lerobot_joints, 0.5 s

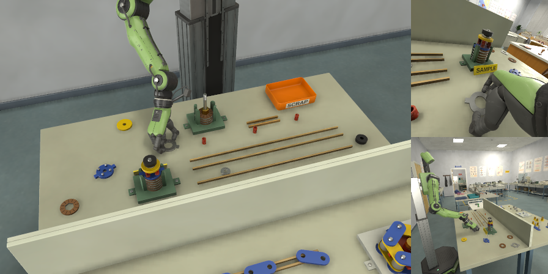R joints -22 40 86 -40 93, 351 -482 798, 25 12 -96, 43 -90 0, 31, tips 17 15 107, 16 79 108, 6 44 74, -10 41 66. Torso joints 832. Base. Camera 1143 -865 1749, -58 39 -72, 57 82 -1
{"j1.pos": -22.4, "j2.pos": 39.8, "j3.pos": 86.2, "j4.pos": -40.2, "j5.pos": 93.2, "grip.pos": 32, "thumb_x.pos": 16.8, "thumb_y.pos": 15.4, "thumb_z.pos": 107.2, "index_x.pos": 16.2, "index_y.pos": 78.8, "index_z.pos": 107.6, "middle_x.pos": 5.7, "middle_y.pos": 44.0, "middle_z.pos": 73.7, "ring_x.pos": -10.0, "ring_y.pos": 40.6, "ring_z.pos": 65.9, "t1.pos": 831.9, "forward.pos": 0.0, "left.pos": 0.0, "turn_left.pos": 0.0}

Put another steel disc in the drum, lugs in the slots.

{"j1.pos": -22.7, "j2.pos": 40.3, "j3.pos": 86.9, "j4.pos": -40.8, "j5.pos": 93.8, "grip.pos": 17, "thumb_x.pos": 15.8, "thumb_y.pos": 19.4, "thumb_z.pos": 107.2, "index_x.pos": 16.2, "index_y.pos": 74.8, "index_z.pos": 107.6, "middle_x.pos": 6.5, "middle_y.pos": 44.0, "middle_z.pos": 68.4, "ring_x.pos": -10.0, "ring_y.pos": 40.6, "ring_z.pos": 60.7, "t1.pos": 831.8, "forward.pos": -0.1, "left.pos": 0.0, "turn_left.pos": 0.0}
